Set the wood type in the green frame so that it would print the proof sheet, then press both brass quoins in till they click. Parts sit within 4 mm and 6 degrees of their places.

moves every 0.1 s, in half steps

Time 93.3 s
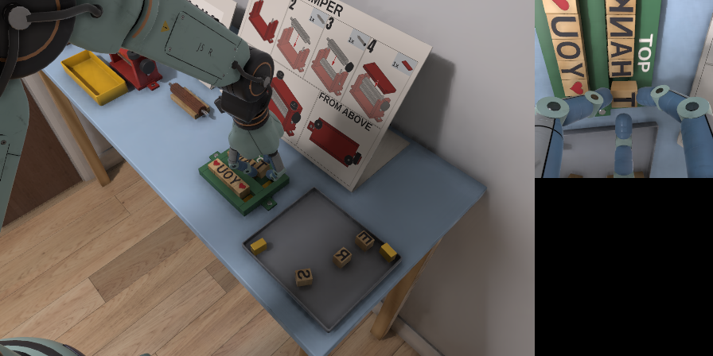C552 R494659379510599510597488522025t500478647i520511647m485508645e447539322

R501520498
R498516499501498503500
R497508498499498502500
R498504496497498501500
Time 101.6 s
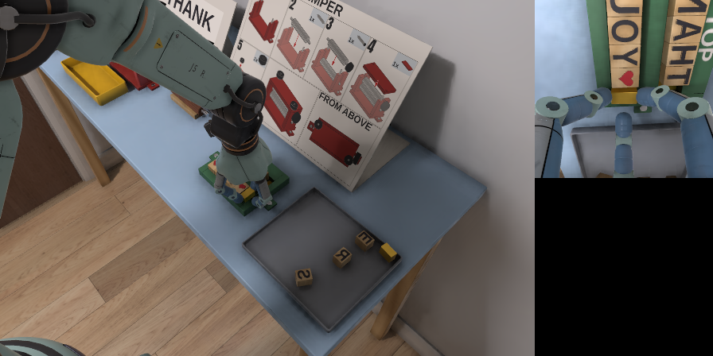C552 R487664367503600502598496520025t500478647i519511647m486508645e447538320

R503504502492500509500i499498499
R503502499t500502499i498497499
Rt500504499i495496498m502499500
R500500500t500505499m503498499
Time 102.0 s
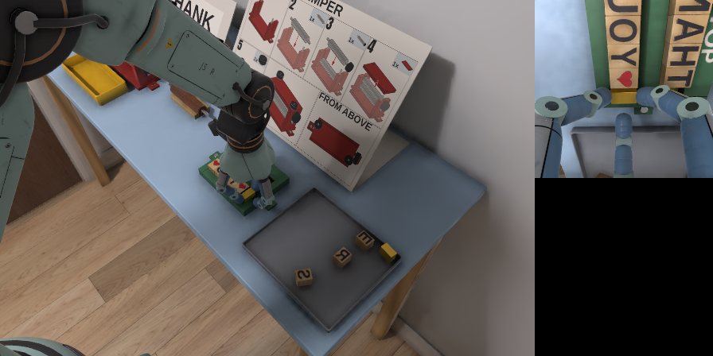C552 R487665367501600500598500520025t500478646i519511647m485508645e448540321

Ri494496498
Rt500502499i498498499m500500499
Rt500499500i501500500m498501501
Rt500497500i503501500m496503501
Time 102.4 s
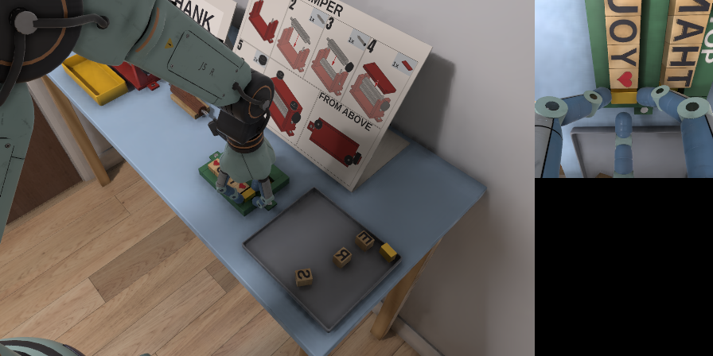C552 R487665367501600500598500520026t500477647i520512647m486508645e448540321

Rt500495500i504502500m494503501
hold
Rt500498500m495503501
Rm496503501
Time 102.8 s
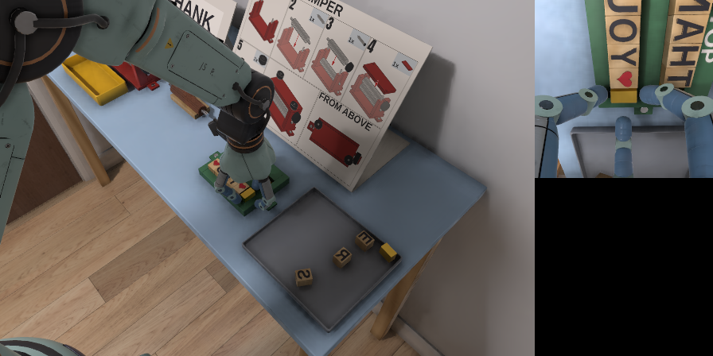C552 R487665367501600500598499520035t500473647i523513647m480511646e448540321

Rm496502501
R500492500500502500500m497502501
R500478500500504500500
R517468492500518500500
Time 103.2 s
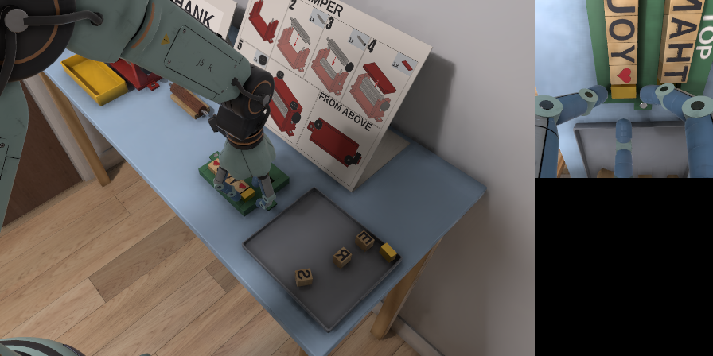C552 R488662367501600500599499517038t500473647i523514647m477513647e448539320

R547464477500540500500
R571472464500556500500
R584488455500564500500
R589498453500566500500
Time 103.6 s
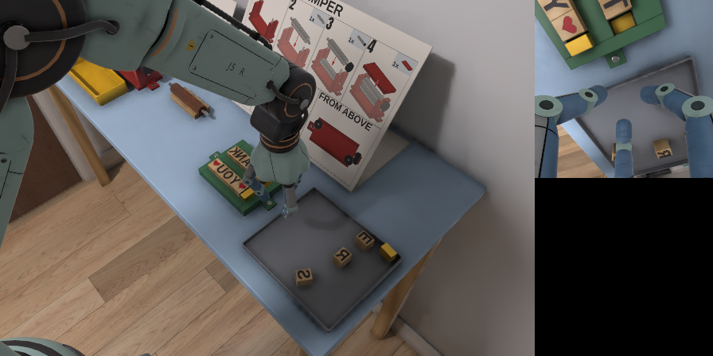C552 R503657359500600500597500475038t500473647i523514647m477513647e451539316

R589500453500566500500
R589500453500566500500
R590502452498566499500
R589502453498566499500
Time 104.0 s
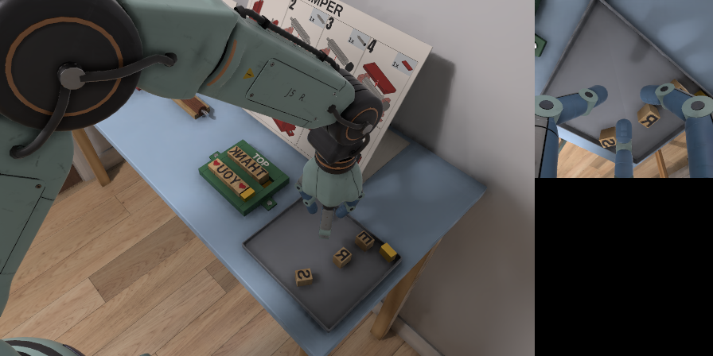C552 R523657349499600500573500431038t500473647i523514647m477513647e461544313

R589500453499566497500
R589500453501564498500
R585502456500562500500
R569506463500552500500
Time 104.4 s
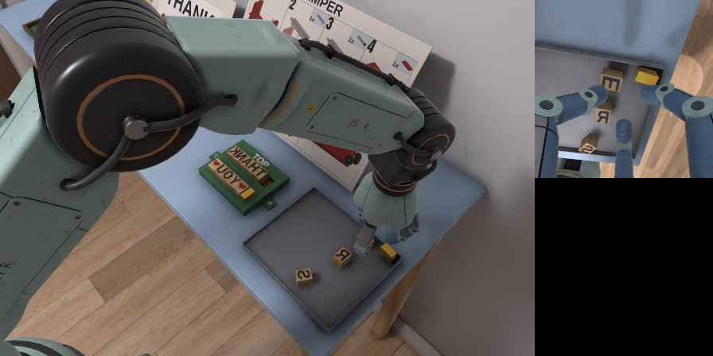C552 R542657339499600500533500405038t500473647i523514647m477513647e471551310

R545508476499536497500
R523506488499520497500
R509502496
hold
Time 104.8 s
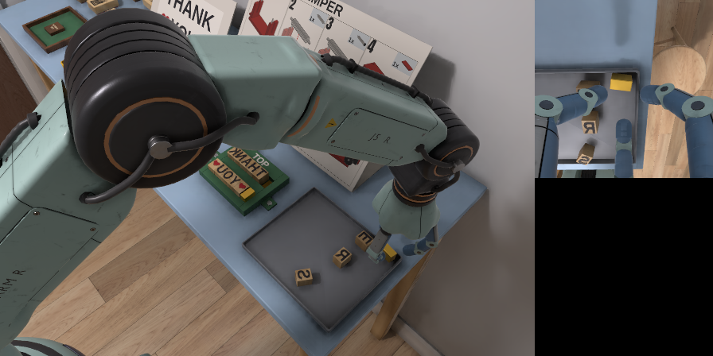C552 R546658336500600500520500402038t500473647i523514647m477513647e475554309

hold
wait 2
R496512502500516500500
R493526503500528500500
R496530502500520500500
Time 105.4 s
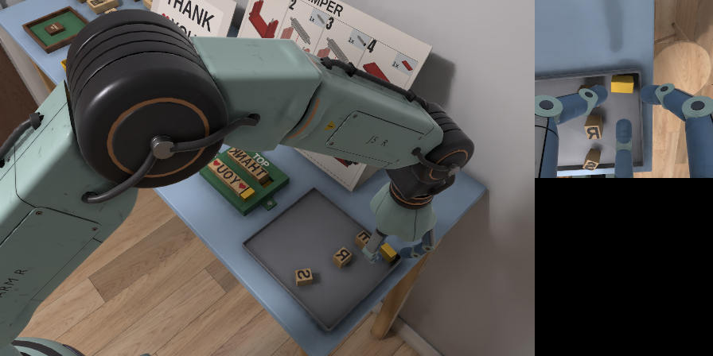C552 R546661337500600500510500400038t500473647i523514647m477513647e476555310

R499528502
R500524500
R500518500
R500510500
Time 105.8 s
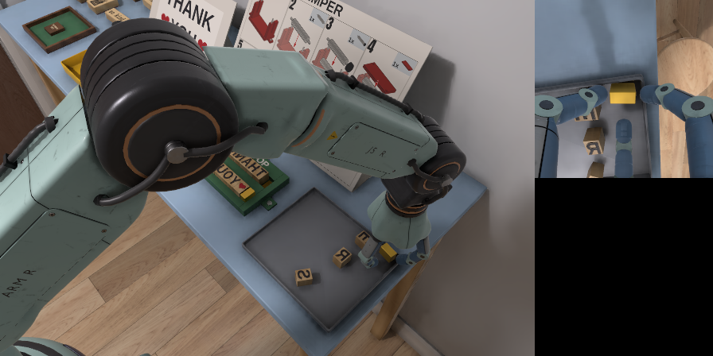C552 R546666337500600500507500400038t500473647i523514647m477513647e477557310

hold
hold
Rt500505500i495497500m505497500
hold
Rt500503500i498499500m502499500
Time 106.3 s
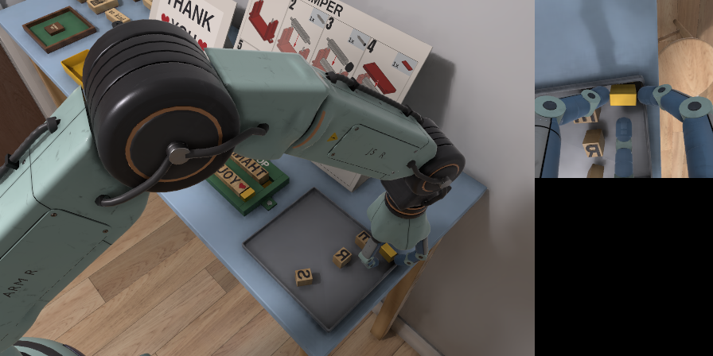C552 R546667337500600500507500400031t500476647i520512647m480512647e477558310

Rt500504499i495497498m505497498
R500496500t500505498i494496497m506497497
R500484500t500505498
R496466502500496500500t500505498m503498499
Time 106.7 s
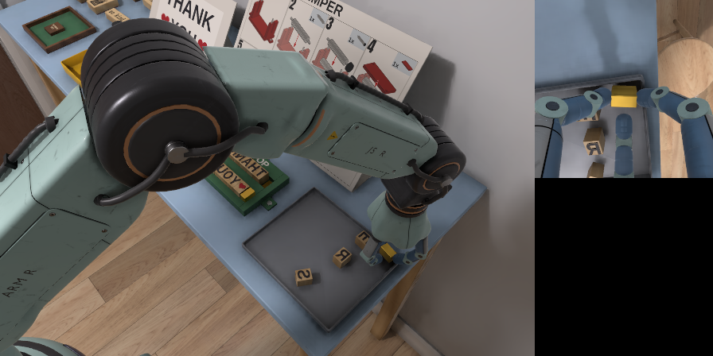C552 R546665337500600500507500400024t500478646i518512646m485509645e477557310

R482450515498476499500
R464444529497454498500i496495498
R441462546497438498500
R425484558496428495500
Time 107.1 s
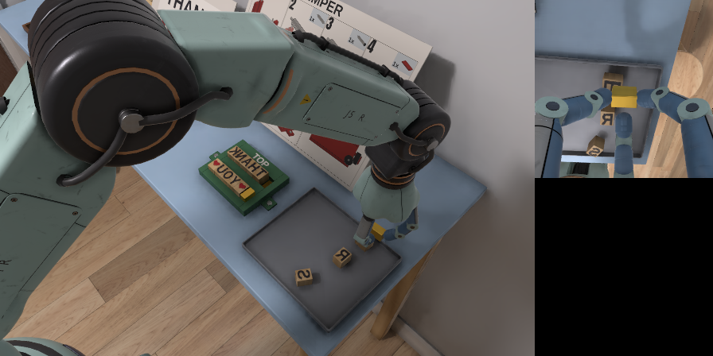C552 R538655343502600499536498407023t500478646i518512646m486508644e469549312

R419498563497424493500
R419500563499424495500
R418500565499424497500
R418498565500424496500
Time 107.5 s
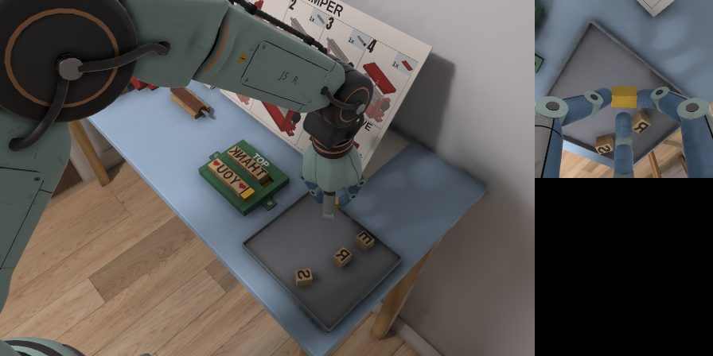C552 R520655357507600499581494442023t500478646i518512646m486508644e458543316

R418498562501426494500i497494498
R419500561501426494500
R423504558502426497500
R430510554504432498500
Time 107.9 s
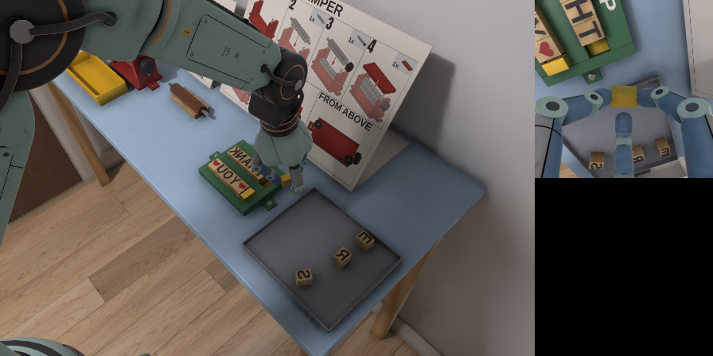C552 R503655370511599505599490495023t500478646i518512646m486508644e450539319

R452516536504450498500
R474520519503468499500
R490514508502486501500
hold
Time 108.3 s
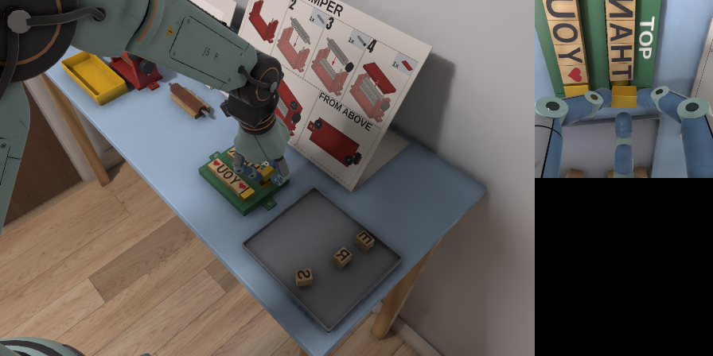C552 R496659376510599509597488521023t500478646i518512646m486508644e448539321

R500500500500500500500
hold
hold
R501506498500498500500
R502514497498496499500
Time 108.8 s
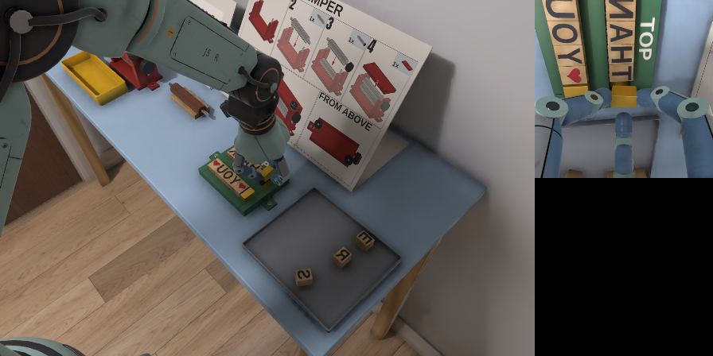C552 R496659376510599510597488522023t500478646i518512646m486508644e448539321

R501514498
R496512502
R496510502
R499508502
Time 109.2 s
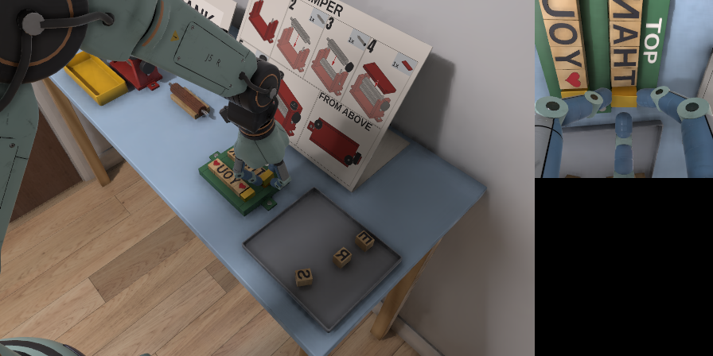C552 R496662376510599509597488523023t500478646i518512646m486508644e449541322

R498506499
R498504496499500502500
R500504500493500508500
R504506505487500513500
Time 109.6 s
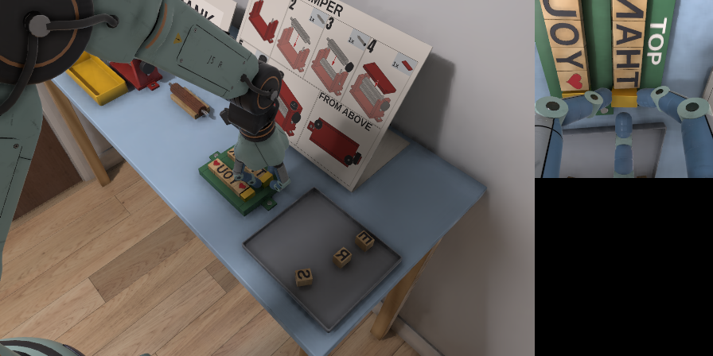C552 R495663376508599507597491523023t500479646i518512646m486508644e450542323

R506510506487500513500
R503510502491500511500
hold
hold
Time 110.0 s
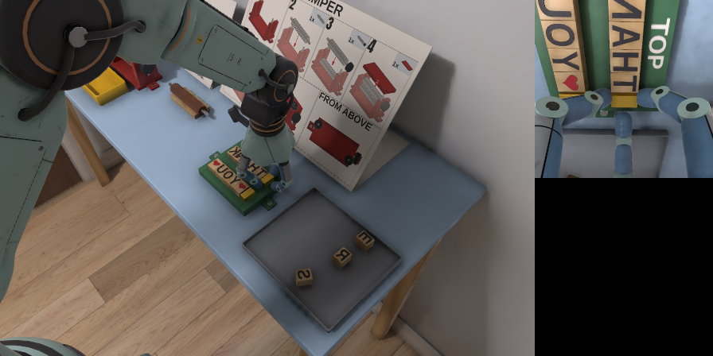C552 R496665376500600500597500523023t500479646i518512646m486508644e453546326

hold
R502500501t500502499i499497499
Rt500499500i499500500
Rt500498500i502501500m498501500
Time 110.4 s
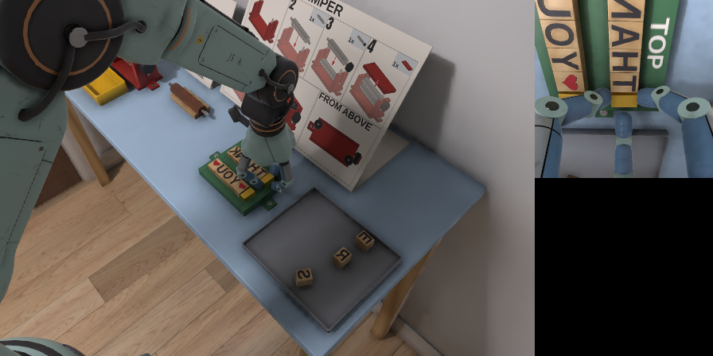C552 R496665376500600500597500523024t500478646i519512646m486508644e453546326

Rt500496500i504502500m496502500
Rt500494500i506503500m492505501
Ri504502500m492505501
Ri503501500m493504501
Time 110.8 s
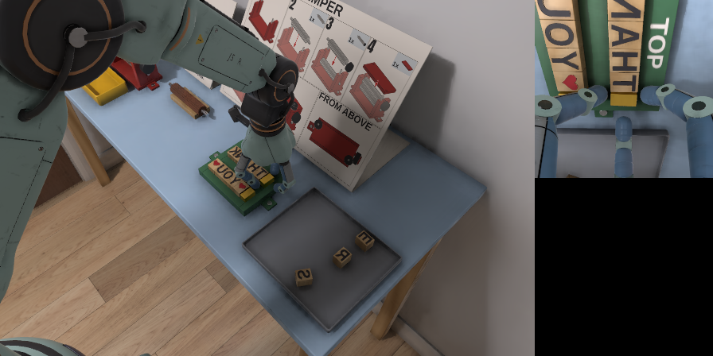C552 R496665376500600500597500523037t500472646i524515646m480512645e453546326

Rm496503501
R500494500
R500484500500504500500m498501501
R499478497
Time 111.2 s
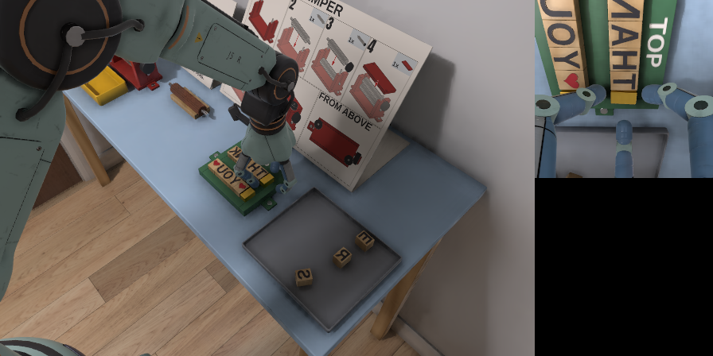C552 R496663376500600500597500522041t500471646i525515646m476514646e453545326

R498478496500502500500
R493484489
R487490478
R485496475
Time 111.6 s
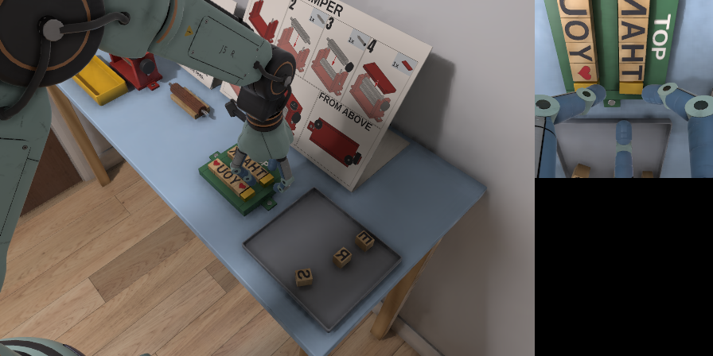C552 R495660373500600500598500521042t500471646i525515646m475514646e451542323

R488502481
R495508490
R498512496
R500514500
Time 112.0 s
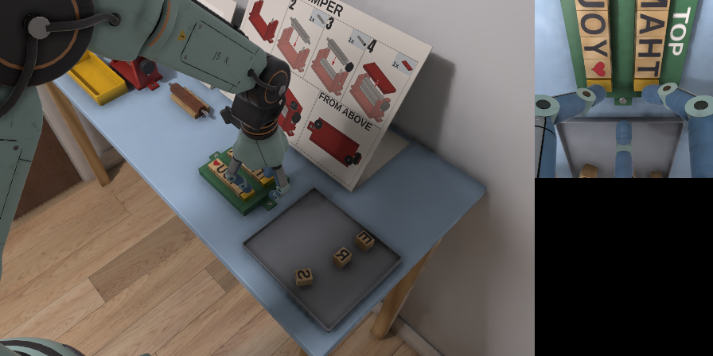C552 R493661371500600500598500521042t500471646i525515646m475514646e450541322

R500514500
R500514500
R500520500
R500528500
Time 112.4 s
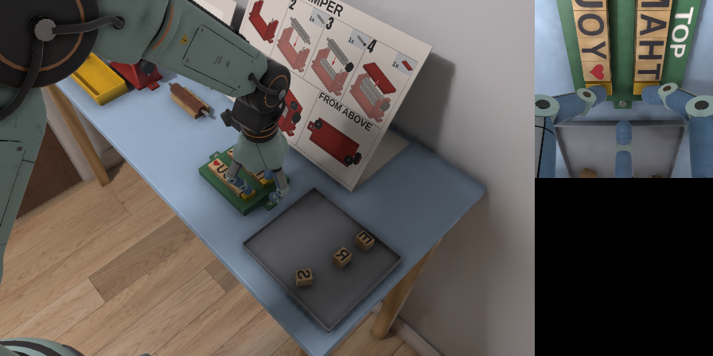C552 R493663371500600501598500521041t500472646i524515645m475514646e451542323

R500534500t500499501
R498538499i501499502
R500544500t500499502i502499503
R500546500t500499503
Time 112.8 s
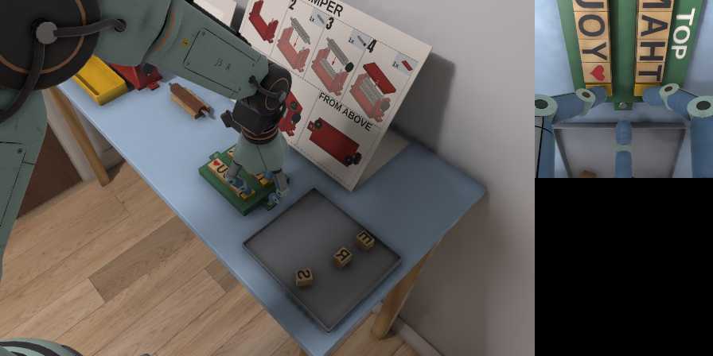C552 R493663371499600501598501522041t500472645i524516645m475514646e451542323

hold
R504504505500500500500t500496504i505499504m498501500
Rt500495504
Rt500495502i506499503m498501500
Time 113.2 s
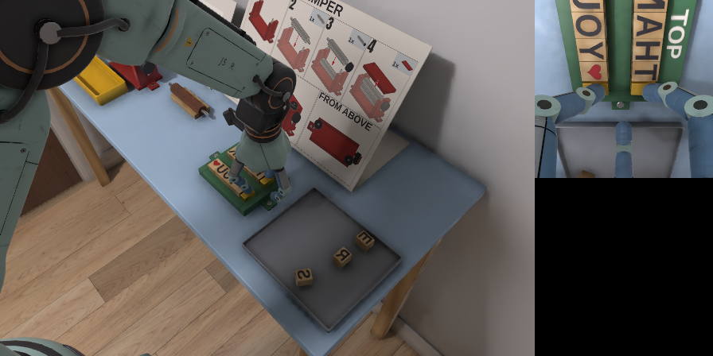C552 R494662371498600502598502522044t500469648i526514647m474515647e451542322

Rt500498500i503501501
R497510501498500499500i504501501
R497508501
R498506499t500497500i504502501
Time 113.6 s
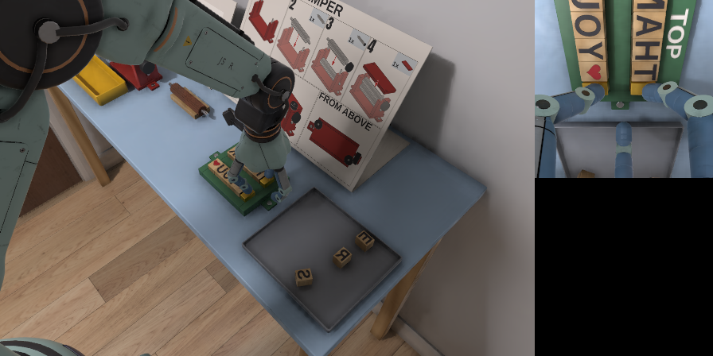C552 R494662371499600502598501522045t500469647i526514647m473516647e451542322

R498504499
R498502499i505502500
R500500500t500502500i501500500m502499500
R498500499498500499500t500504499i495497499m504498499
